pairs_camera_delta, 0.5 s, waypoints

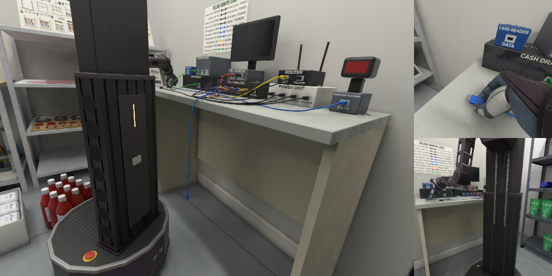R -250 -347 1262, -39 66 64, 76 -16 63, 6, tips 13 26 104, 13 51 105, 5 37 59, -8 34 53, -17 33 47. Base. Camera 939, 6 -95 -31

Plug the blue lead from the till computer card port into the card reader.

position x=-9 y=-34 z=+7 rotation rx=-0.8 ry=+11.1 rz=+3.8 grip=-6 thumb thumb_x=+0 thumb_y=+9 thumb_z=-2 index index_x=+1 index_y=-8 index_z=-2 middle middle_x=+0 middle_y=+0 middle_z=-4 ring ring_x=+0 ring_y=+0 ring_z=-3 little little_x=+0 little_y=+1 little_z=-3 | base forward=+0 left=+0 turn_left=+0.0
